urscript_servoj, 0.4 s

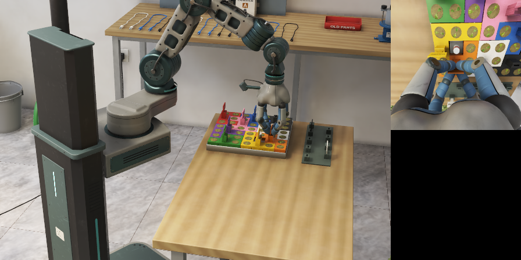R joints -12 73 21 105 0 54 -50, 406 -298 879, 0 0 -100, 98 -20 0, 9, tips 0 -13 158, 14 0 157, 0 15 157, -15 0 158. Torso joints 537. Base. Camera -1010 -1463 1740, 61 66 -43, 73 -68 1
servoj([-0.2081, 1.2679, 0.3659, 1.8394, 0.0082, 0.9363, -0.8655])
rq_move(240)
set_thumb([0.000, -0.013, 0.158])
set_index([0.014, 0.000, 0.157])
set_middle([0.000, 0.015, 0.157])
set_ring([-0.015, 0.000, 0.158])
set_torso([0.537])
set_base([0.000, 0.000, 0.0000])

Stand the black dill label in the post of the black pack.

servoj([-0.1920, 1.2351, 0.3253, 1.7885, 0.0097, 1.0279, -0.8504])
rq_move(205)
set_thumb([0.000, -0.026, 0.157])
set_index([0.025, 0.000, 0.157])
set_middle([0.000, 0.025, 0.157])
set_ring([-0.025, 0.000, 0.157])
set_base([0.000, 0.000, 0.0003])
